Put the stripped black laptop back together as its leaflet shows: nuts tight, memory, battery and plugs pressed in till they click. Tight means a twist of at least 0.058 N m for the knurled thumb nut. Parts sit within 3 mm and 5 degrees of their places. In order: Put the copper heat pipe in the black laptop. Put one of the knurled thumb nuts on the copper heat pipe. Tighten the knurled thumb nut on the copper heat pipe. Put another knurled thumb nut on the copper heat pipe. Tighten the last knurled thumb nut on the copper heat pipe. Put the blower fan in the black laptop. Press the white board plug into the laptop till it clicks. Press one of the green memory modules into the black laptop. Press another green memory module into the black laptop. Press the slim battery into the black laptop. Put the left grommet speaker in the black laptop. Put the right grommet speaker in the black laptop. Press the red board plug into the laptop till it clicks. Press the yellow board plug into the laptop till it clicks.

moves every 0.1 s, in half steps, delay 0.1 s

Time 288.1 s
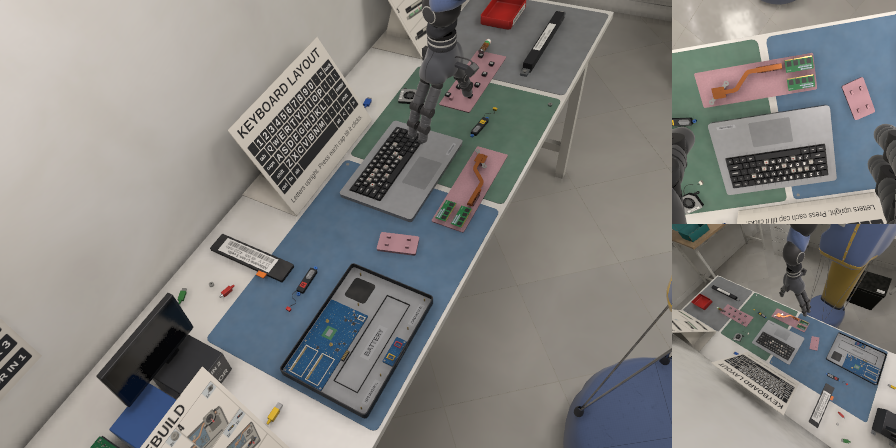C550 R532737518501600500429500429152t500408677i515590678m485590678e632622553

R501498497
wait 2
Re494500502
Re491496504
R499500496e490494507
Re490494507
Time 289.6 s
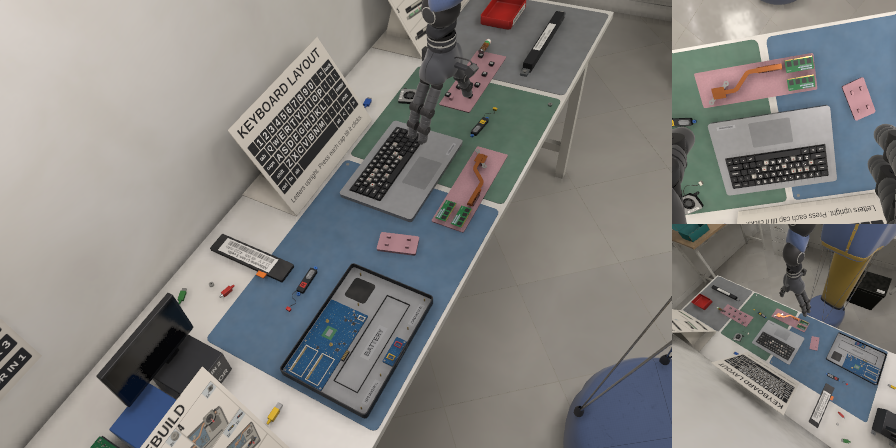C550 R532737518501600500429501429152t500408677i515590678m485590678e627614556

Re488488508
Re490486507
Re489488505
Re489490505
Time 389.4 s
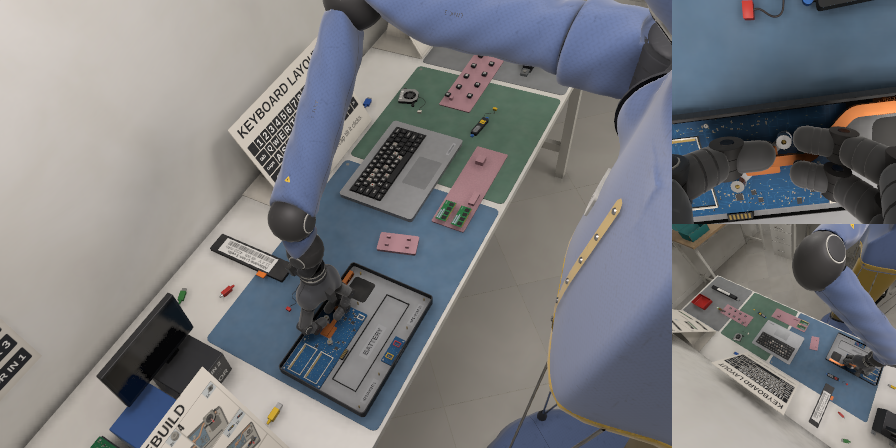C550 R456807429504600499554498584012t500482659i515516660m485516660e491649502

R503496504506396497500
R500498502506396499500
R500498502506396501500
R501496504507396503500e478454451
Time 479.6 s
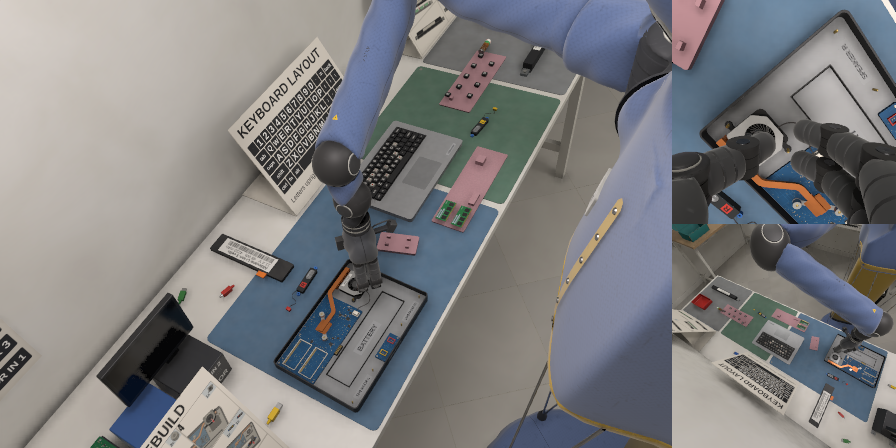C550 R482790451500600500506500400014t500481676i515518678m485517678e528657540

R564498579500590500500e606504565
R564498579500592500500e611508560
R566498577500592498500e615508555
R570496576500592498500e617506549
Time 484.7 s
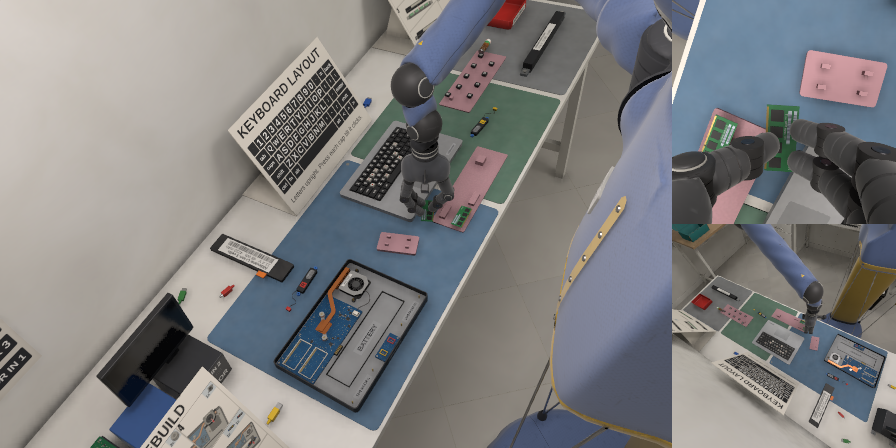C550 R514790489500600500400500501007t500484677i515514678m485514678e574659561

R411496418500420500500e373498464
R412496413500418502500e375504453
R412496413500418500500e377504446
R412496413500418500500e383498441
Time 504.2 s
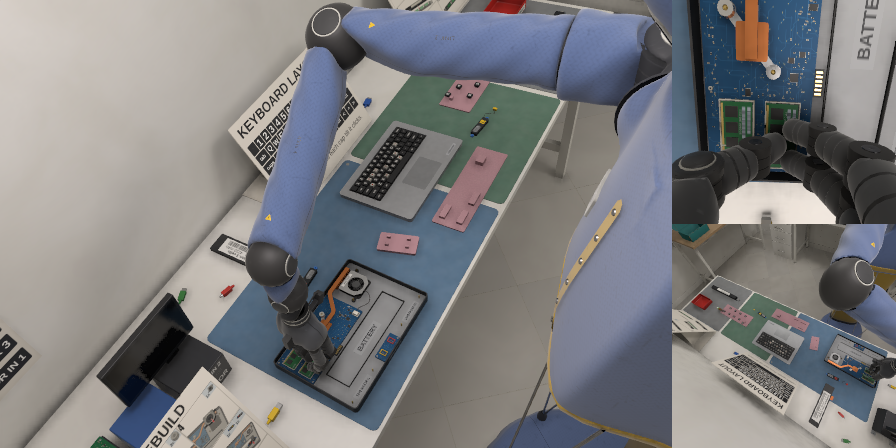C550 R447802402500600500583500444000t500491677i515508678m485508678e483660488

R500506498t500513494i500490496m500490496
R502508498t500506497i500495498m500495498
R504510497t500504498i500496499m500496499
R504514497t500509496i500492497m500492497
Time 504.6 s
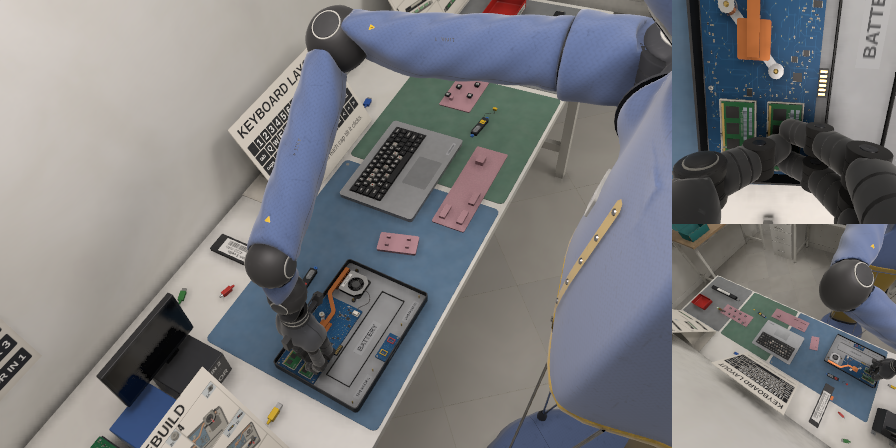C550 R446803402500600500583500444000t500494675i515505677m485505677e483661488

R502516498t500511495i500491496m500491496
R502516500
hold
hold
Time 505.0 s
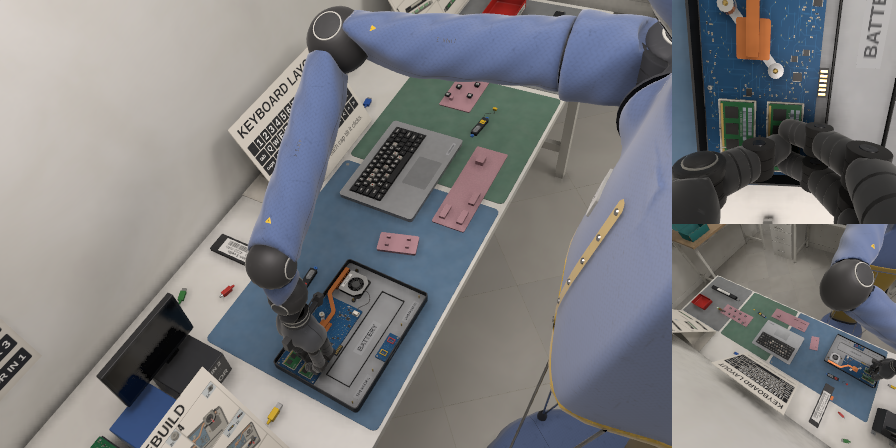C550 R446803402500600500583500444000t500495674i515505676m485505677e483662488

hold
R504510499t500509496i500494497m500494497
R504504499t500500499i500501499m500501499
R504498499t500490501i500510501m500510501
R504492497t500486502i500512502m500512502
R502484498
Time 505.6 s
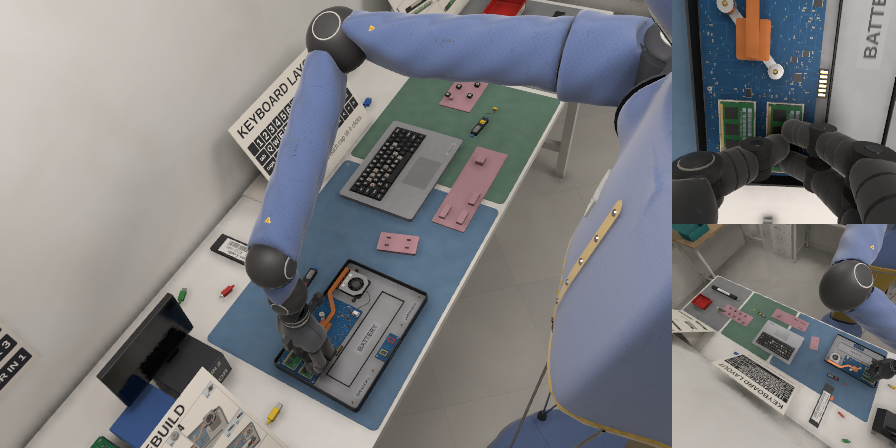C550 R446803402500600500583500444002t500487675i515512677m485512677e483661488

R502480498
R502482498
R502484498
hold
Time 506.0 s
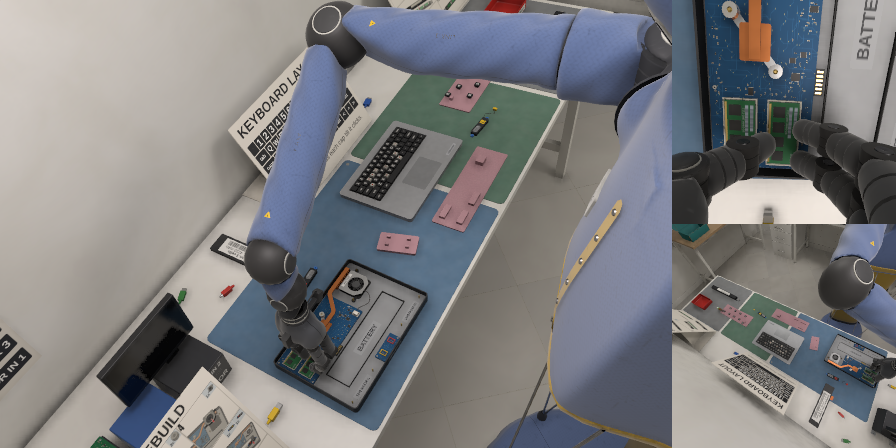C550 R447800402500600500583500444013t500481676i515517678m485517678e483660489

hold
hold
hold
R502480498t500496500i500505500m500505500e500486502
R498464500500496500500t500488500i500513500m500513500e501472504
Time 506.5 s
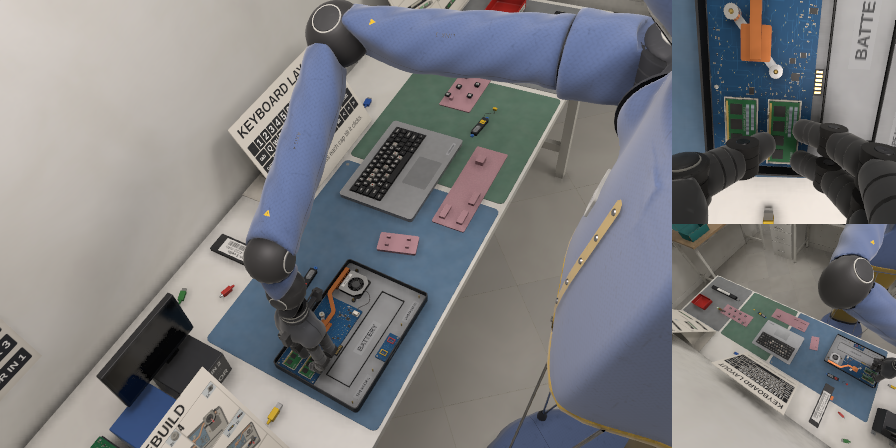C550 R447799403501600500583500444014t500481676i515517678m485517678e483658489

R488456521500486502500t500485500i500515500m500515500e505462515
R478460545500474500500t500489500
R462472575500458500500
R451490595500446500500
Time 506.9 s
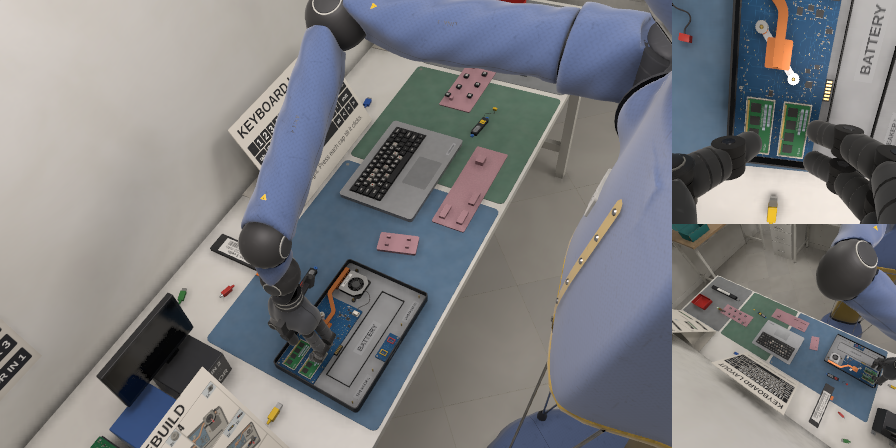C550 R444791408500600500589500454041t500467676i515531678m485531678e485651492

R447496602502440500500
R445498602502440500500e517466525
R445496604500440502500e516466521
R447496604500440502500
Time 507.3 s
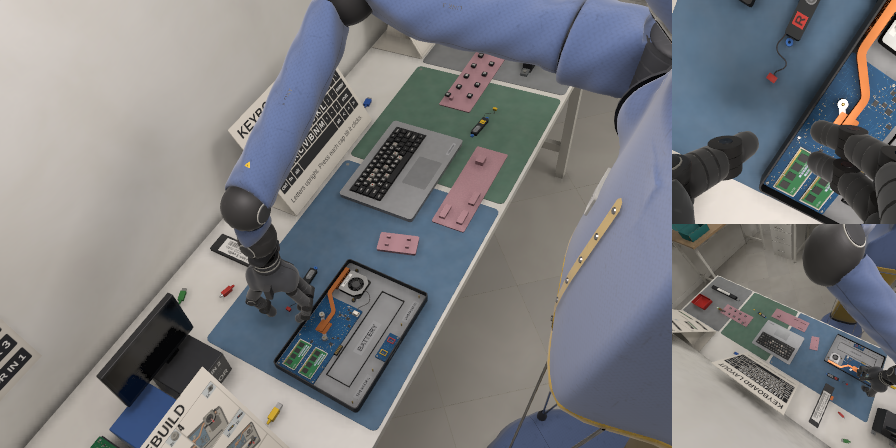C550 R430790433501600500600499502044t500466676i515533678m485533678e490641501

R447496604502440502500
R445496606502438502500
R445496604500438502500
R445496604500440502500
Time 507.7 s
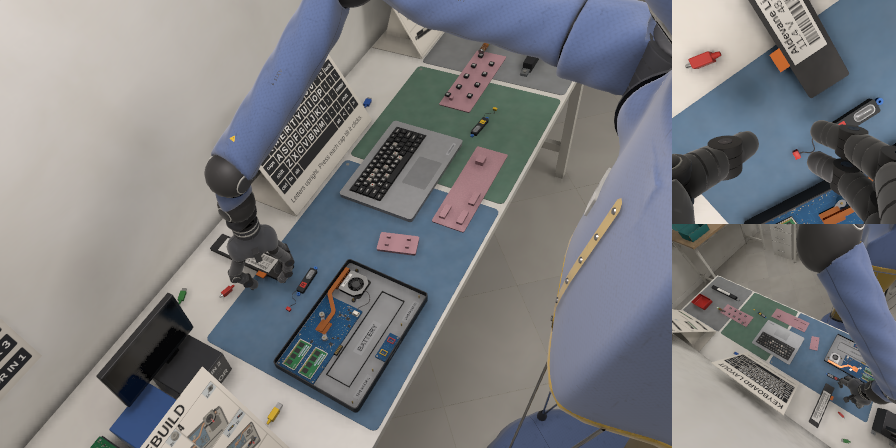C550 R419790454501600500591500542044t500466676i515533678m485533678e492637502

R448498602502442502500e504522509
R451502595502446502500e508560521
R465522574502458502500e508576521
R478540545502474502500e500578510
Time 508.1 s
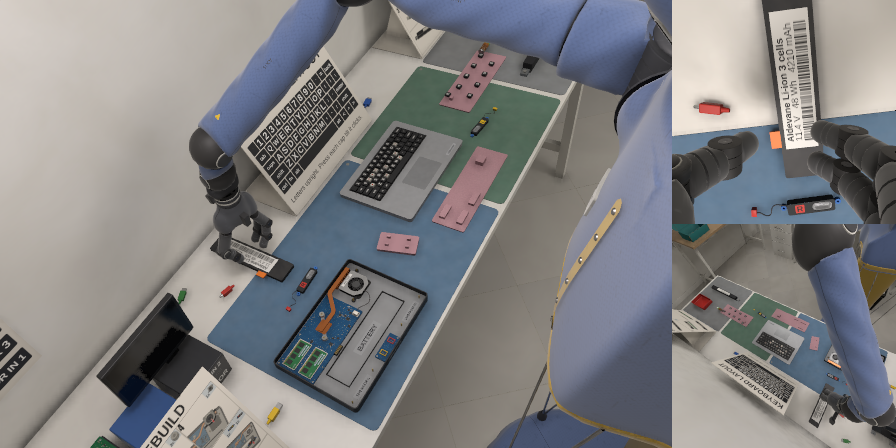C550 R406791479500600499561500579044t500466676i515533678m485533678e494644506

R491540518502488502500e501572504
R498528500e501560504
R501514494e500540500
hold
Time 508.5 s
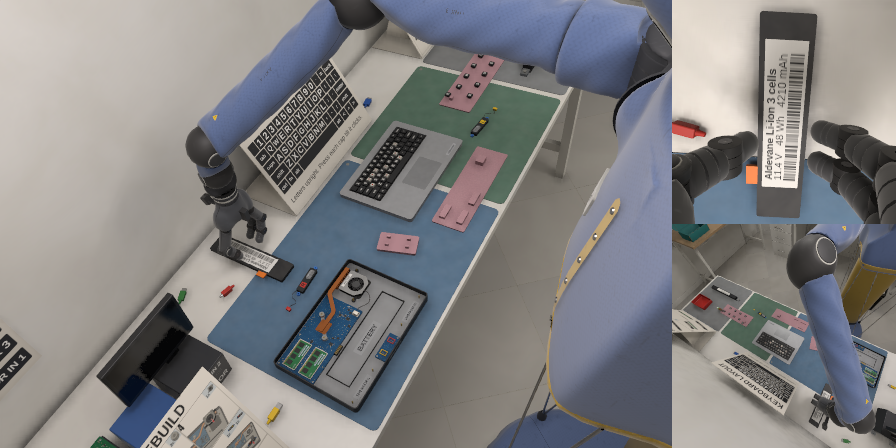C550 R404799483500600500554500584044t500466676i515533678m485533678e495655508

hold
R504500497
R502498498
hold
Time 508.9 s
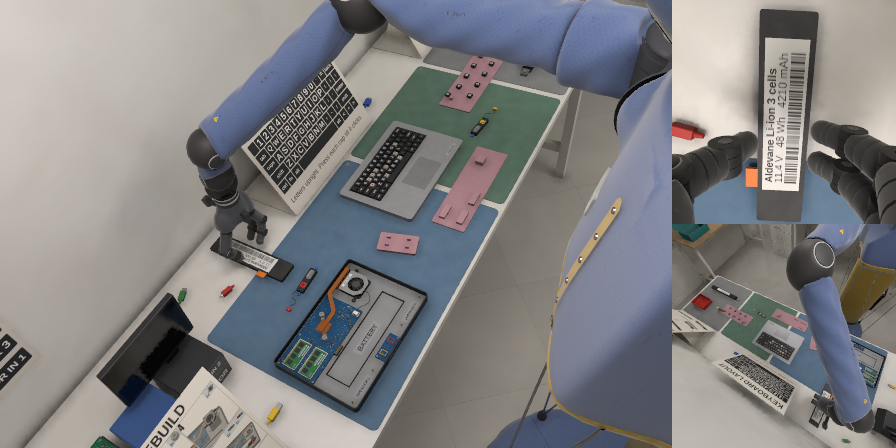C550 R404800483500600500554500584044t500466676i515533678m485533678e495655508

R502502498500498500500
R502514498
R502522498
R502522498
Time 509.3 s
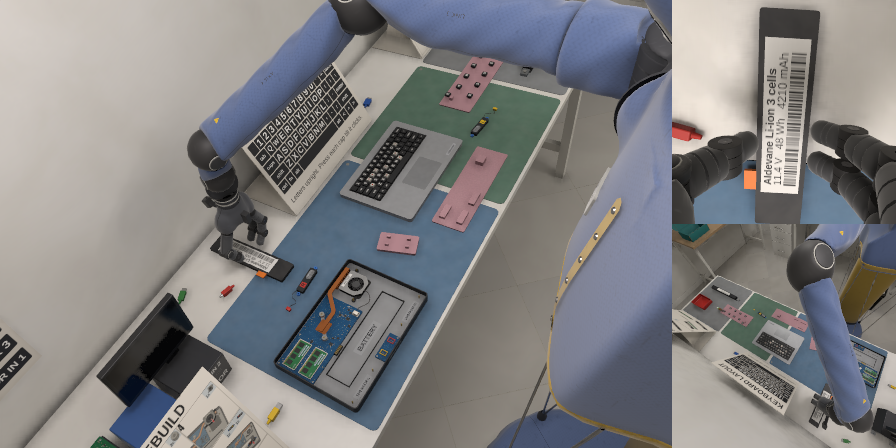C550 R404802483500600500553500585044t500466676i515533678m485533678e494658507

R502518498
R502512498
R502506498
hold
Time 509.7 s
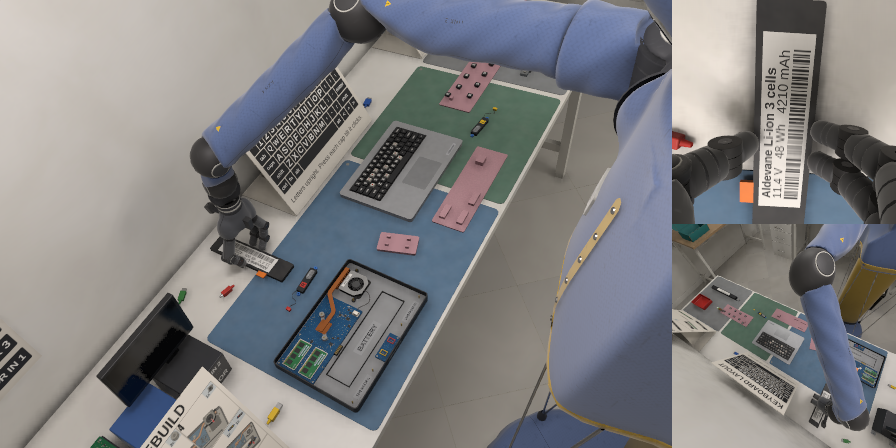C550 R404806483500600500553500585044t500466676i515533678m485533678e494660506

hold
Rt500505500
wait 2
Rt500505500m500499500
Rt500505500m500499500
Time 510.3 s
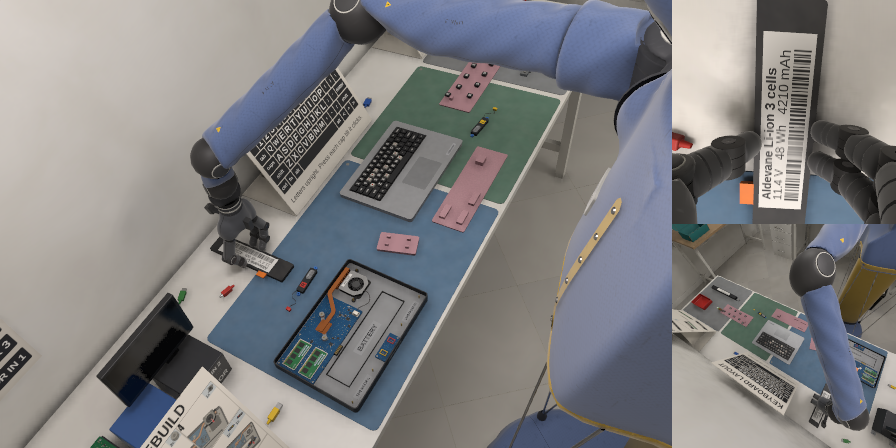C550 R404806482500600500553500585040t500470677i515533678m485533678e494660506

Rt500506500
Rt500506500
Rt500506500
Rt500507500
Rt500507499
Rt500507499
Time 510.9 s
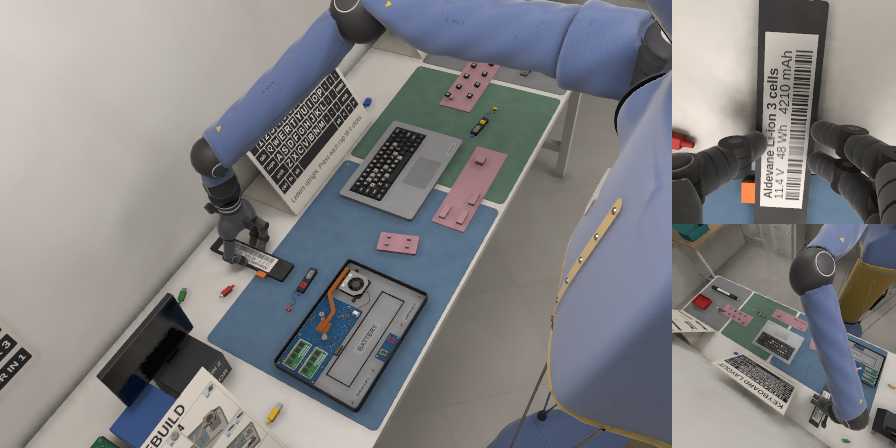C550 R404806482500600500553501585036t500475678i515533678m485533678e494660507

Rt500504499
Rt500510496i500493498m500492498
Rt500519492i500486496m500485496
Rt500526488i500481494m500480494
Ri500482495
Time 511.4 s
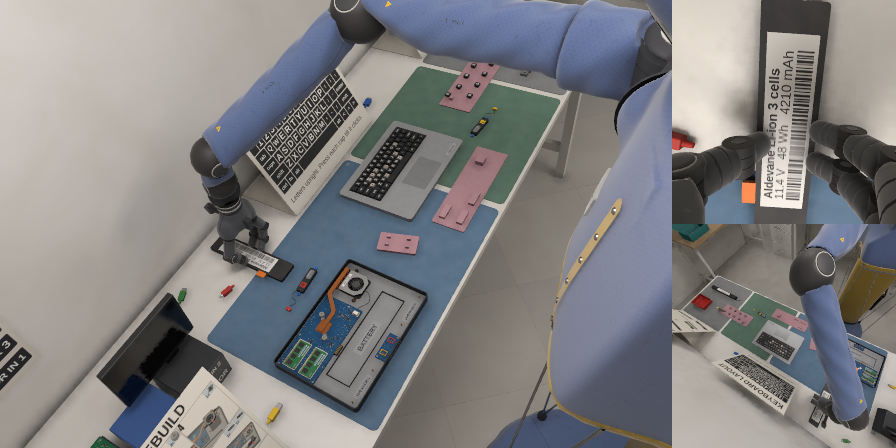C550 R404806482500600500553500585032t500477677i515531678m485531678e494660506

R504496501
R504488501
R504476499
R501464496
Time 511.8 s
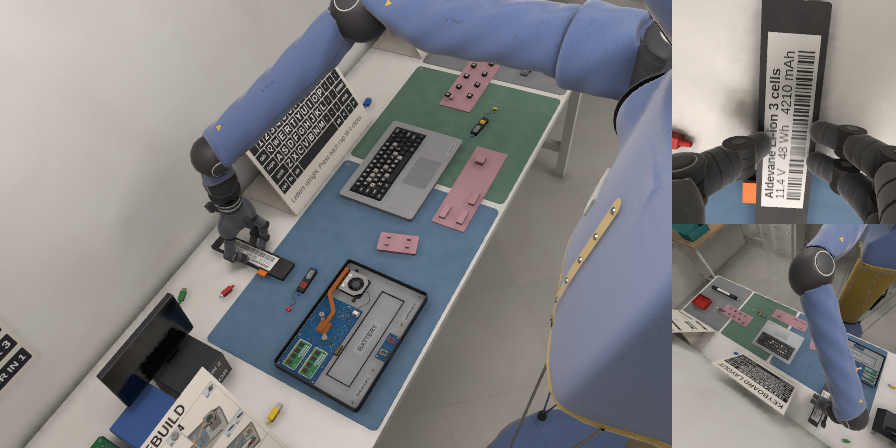C550 R404804483500600500553500585032t500478677i515532678m485532678e494658507

R499468496
R501482496
hold
hold
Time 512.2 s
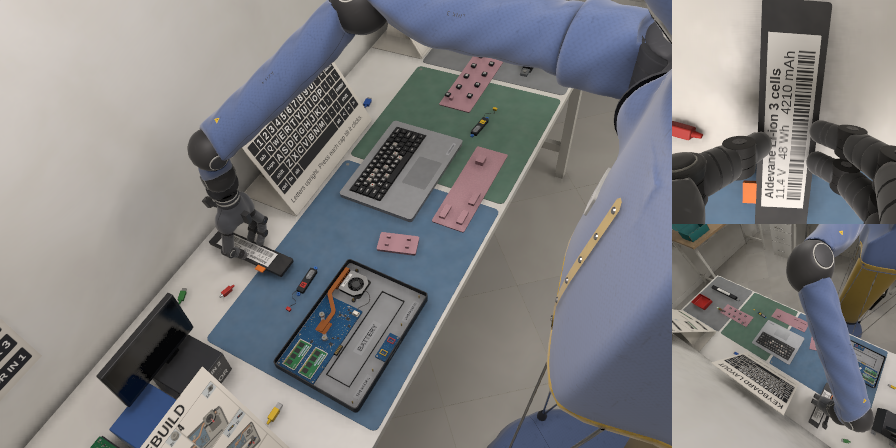C550 R404800483500600500553500585032t500478677i515532678m485532678e495656508

R500478498
R503458495500502500500
R519440482500510500500
R540438464500522500500
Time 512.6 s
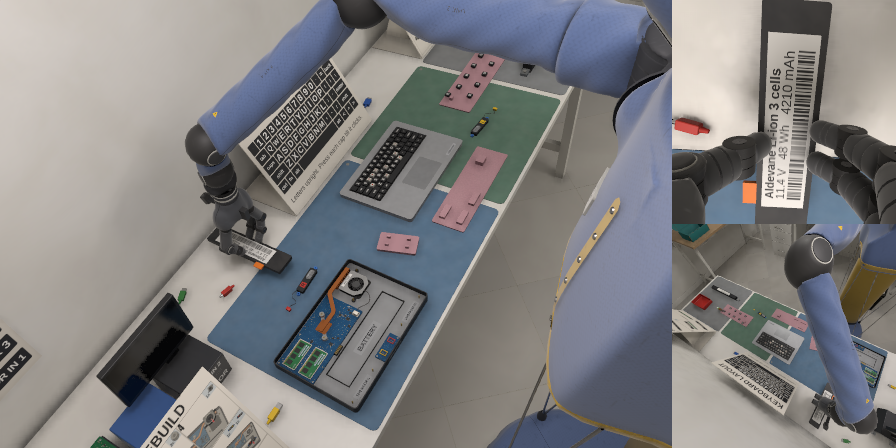C550 R405795482500600500555500584032t500478677i515532678m485532678e495653509

R566458440500540500500
R586480420500554498500
R595494410500560498500e521518526
R594496408500562498500
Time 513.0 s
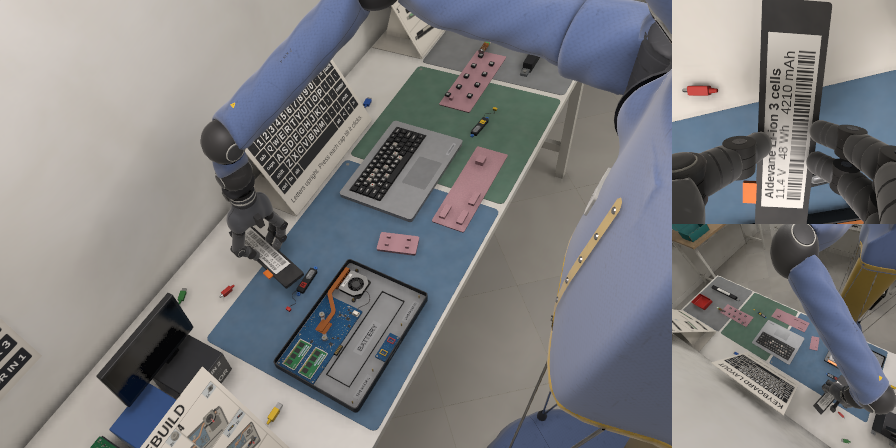C550 R423788466499600501583500556032t500478677i515532678m485532678e504650519

R596498408500560498500
R598500408500560498500
R596500408500560498500e502528502
R597500410499560496500e495528493
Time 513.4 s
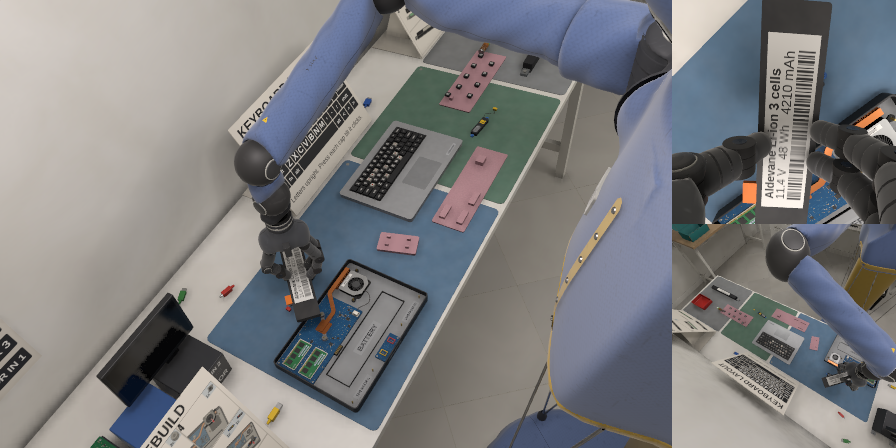C550 R444788446499600502599501512032t500478677i515532678m485532678e506656521

R597498410499560496500e495530493
R596498408499560496500e489534486
R594500408500560498500e484536479
R589504415500556498500e481536473
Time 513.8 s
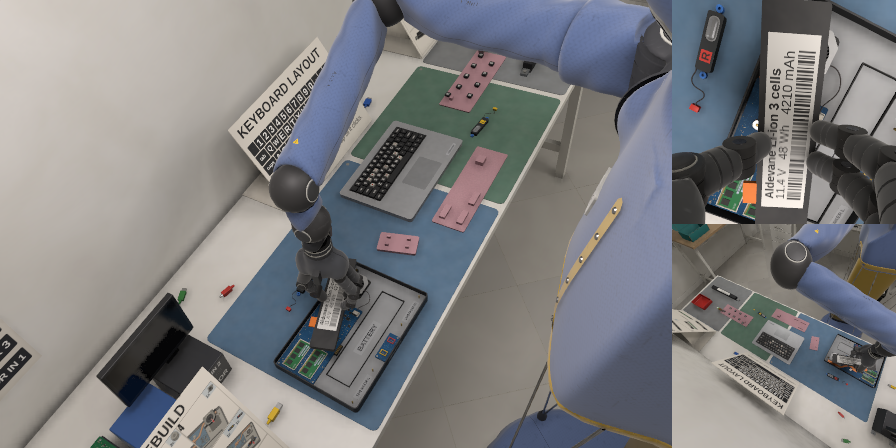C550 R463788430501600501596500472032t500478677i515532678m485532678e505661519

R571524433499544496500e473512468
R547542456499528496500e476510470
R521544480500514498500e491520487
R507534495e502524498
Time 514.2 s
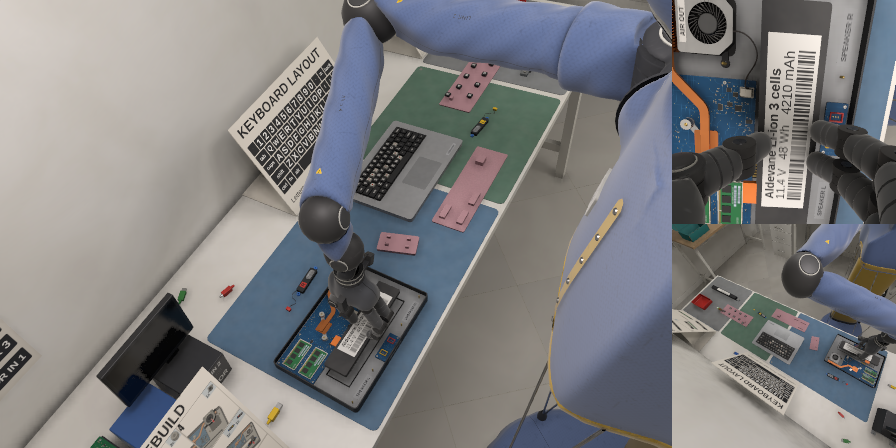C550 R476795417502600502584499446032t500478677i515532678m485532678e499665512

R502516500e505514503
Re505506505
hold
hold
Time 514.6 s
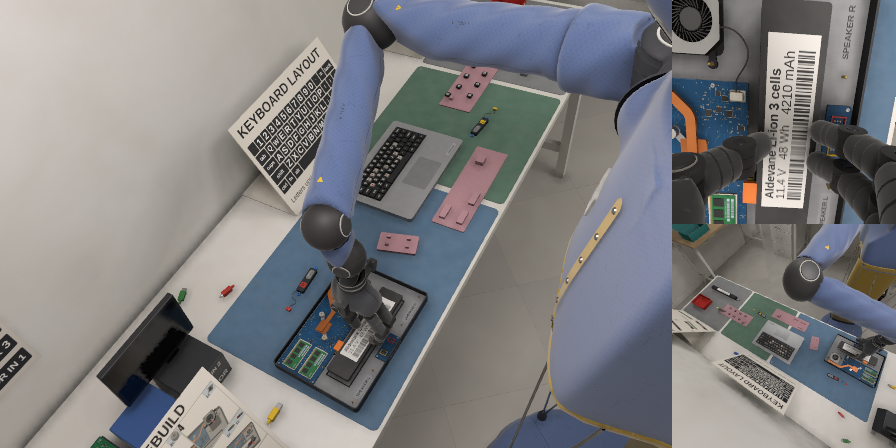C550 R476798417502600501584499445032t500478677i515532678m485532678e499668512

R499498496
R499500496
R500506498
R502510498
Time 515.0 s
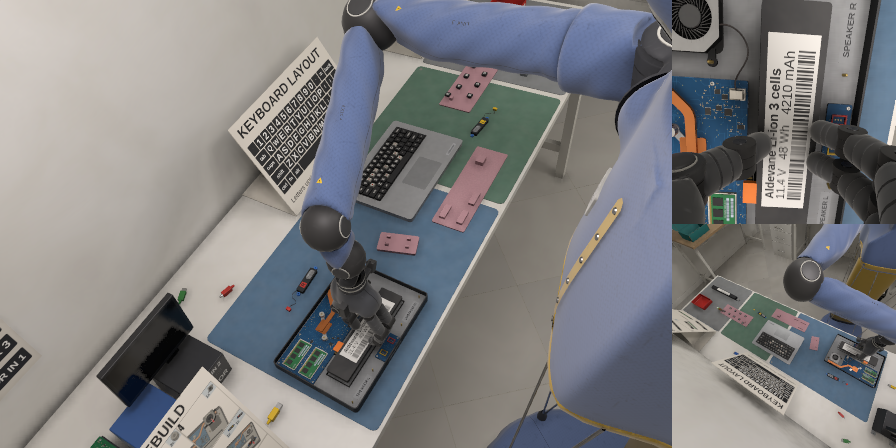C550 R476799417502600501584499445032t500478677i515532678m485532678e499669511

R502512498
R500510498
R500508498
R502506498
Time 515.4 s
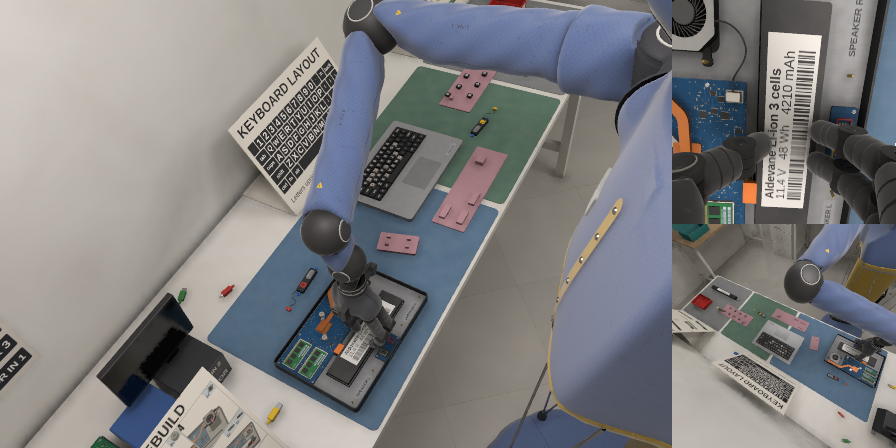C550 R476802417502600501584499445032t500478677i515532678m485532678e499671511

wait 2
R502504498
R502508498
R502510498
R502514498
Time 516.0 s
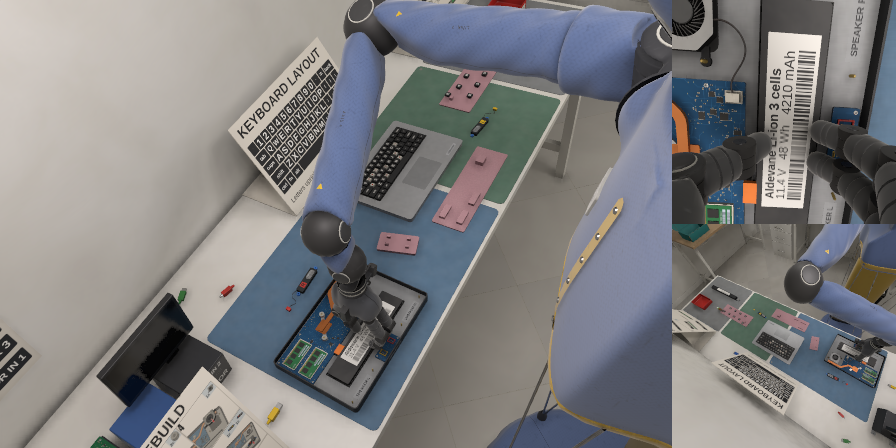C550 R476803417502600501584499445032t500478676i515532678m485532678e499672511

R502516498
R502518498
hold
hold
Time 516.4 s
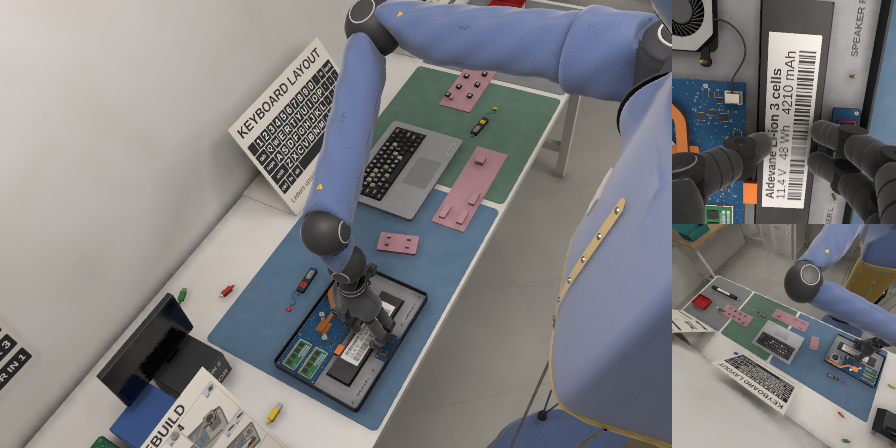C550 R476803417503600501584498445032t500478676i515533678m485533678e499672511

R503512495
R503508495
R503502495
R503500495
R503496495
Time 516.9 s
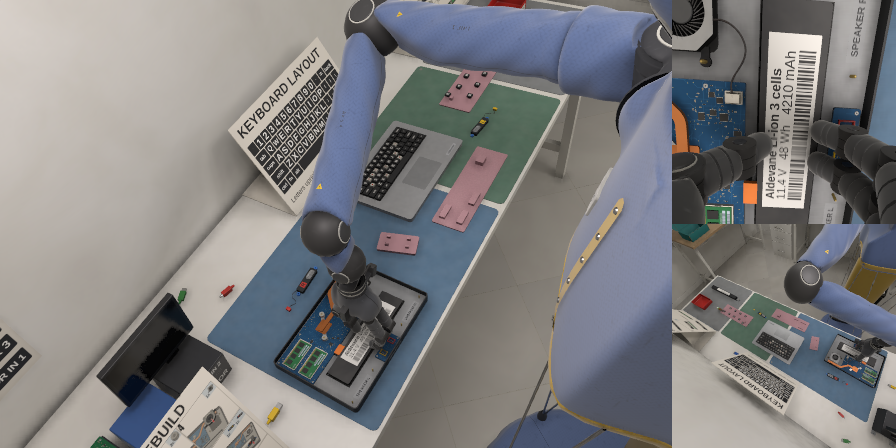C550 R476803417503600501584498445032t500478676i515533678m485533678e499672511

hold
R501494496
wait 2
R501496496t500521491i500482495m500482495
Rt500509496i500489497m500489497
Rt500494499i500496499m500496499
Rt500489500i500499500m500499500
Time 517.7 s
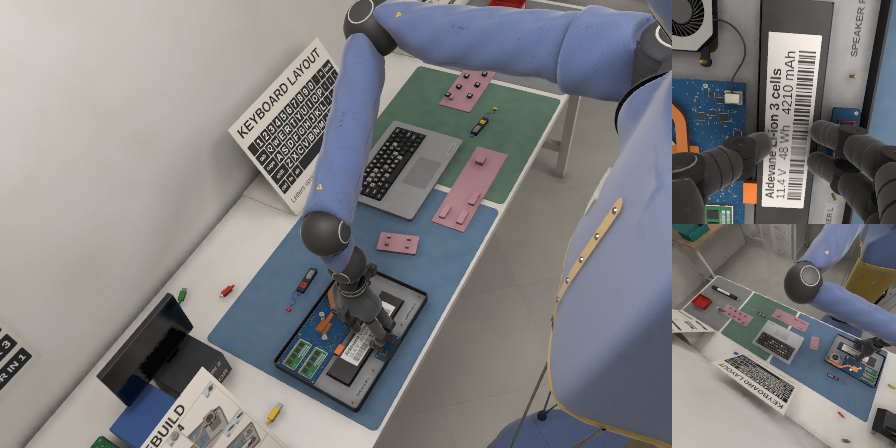C550 R476803417502600501584499445032t500477676i515532678m485532678e499672511

Rt500488500
Rt500492501
R502494500t500498501
R502488500
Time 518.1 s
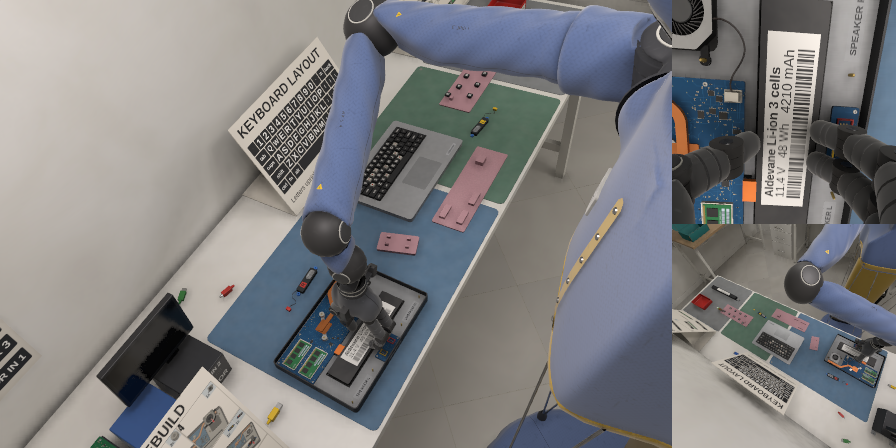C550 R476803417502600501584499445043t500466676i515532678m485532678e499672511

R502480498t500501500
R502474498e498478502
R502478498e498480502
R500488498e500492502
